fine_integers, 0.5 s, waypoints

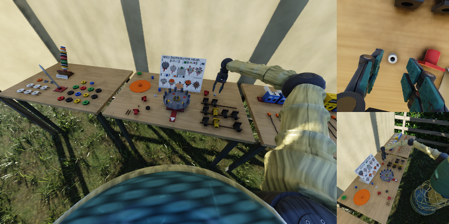R 899 -555 874, -1 1 -100, 50 87 1, 44. Base. Head -7 48. Camera 129 -12 1493, 66 -8 -74, -13 -99 0
89891,-55546,87384,-8087,-30257,-129,4396,0,0,0,-1285,8378

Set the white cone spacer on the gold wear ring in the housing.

89825,-55572,82735,-8115,-30330,-54,4396,1,0,1,-1283,8377
